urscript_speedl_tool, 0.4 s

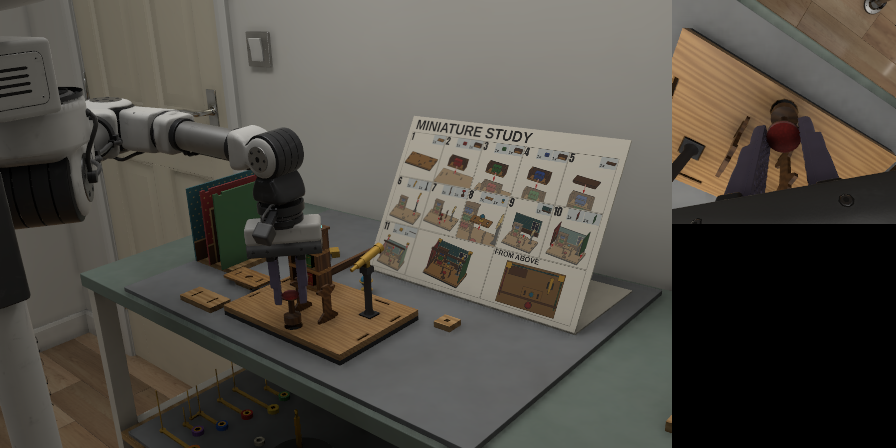R -101 464 1018, 1 100 1, -100 1 -1, 27. Base. Camera 543, -2 33 94, 100 7 0

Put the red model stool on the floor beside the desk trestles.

speedl(in_tool([0.000, 0.000, 0.018, 0.00, 0.00, 0.00]), a=5)
rq_move(254)
set_base([0.000, 0.000, 0.000])
